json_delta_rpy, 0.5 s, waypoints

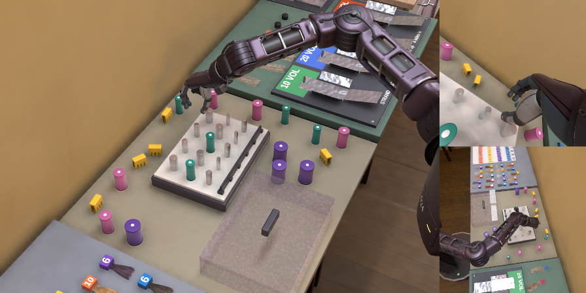R 607 -367 111, 11 5 -99, 90 -42 8, 30, tips 12 18 105, 20 60 105, 5 60 106, -8 34 53, -18 33 49. Base. Camera 492 725 1049, 4 -71 -70, -100 -4 -1

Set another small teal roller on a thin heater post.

{"arm": {"position": {"x": 52.7, "y": -101.2, "z": -35.0}, "rotation": {"roll": -6.9, "pitch": -2.7, "yaw": -8.5}, "thumb": {"thumb_x": 0.1, "thumb_y": -0.3, "thumb_z": 0.0}, "index": {"index_x": 0.0, "index_y": 0.1, "index_z": 0.0}, "middle": {"middle_x": 0.0, "middle_y": -0.6, "middle_z": -0.1}, "ring": {"ring_x": 0.0, "ring_y": -0.1, "ring_z": 2.3}, "little": {"little_x": 0.1, "little_y": 0.4, "little_z": 0.0}}, "base": {"forward": 0.0, "left": -0.1, "turn_left": 0.0}}
